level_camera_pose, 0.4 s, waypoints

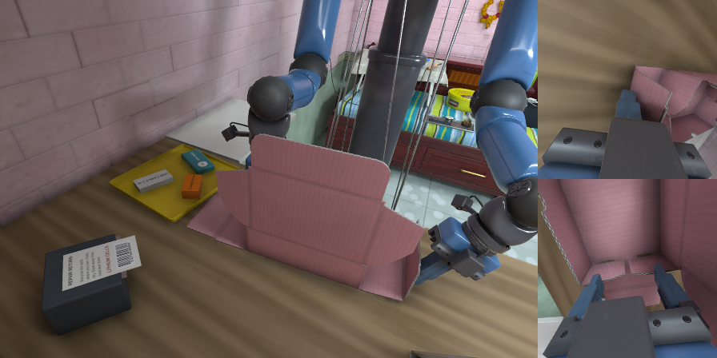R 7 417 503, -2 100 -2, -35 -2 -93, 81. L 299 464 358, -46 88 9, -83 -47 31, 0. Base. Camera 1300, 3 58 81, 100 -5 0
R502604376498600498465498407081 L575616340454588509417453531000 B500500500

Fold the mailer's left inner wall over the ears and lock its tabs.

R502608376499600500465500406082 L567606343444582485419450530000
